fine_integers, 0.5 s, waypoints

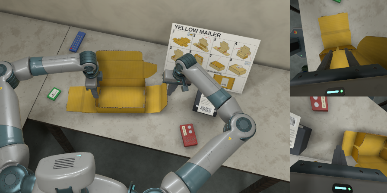R 643 -231 90, -3 19 -98, -16 97 20, 0. L 593 120 85, 1 0 -100, 99 15 1, 52. Base. Camera -73 -227 1396, 46 7 -89, 17 -99 1
64325,-23144,9026,2531,-31032,-3067,0,59307,12012,8499,20453,23784,78,5192,0,0,0

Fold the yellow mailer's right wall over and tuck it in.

63333,-16297,12820,2554,-31244,-600,43,59272,12076,7514,20468,23795,-3,5316,-2,18,2
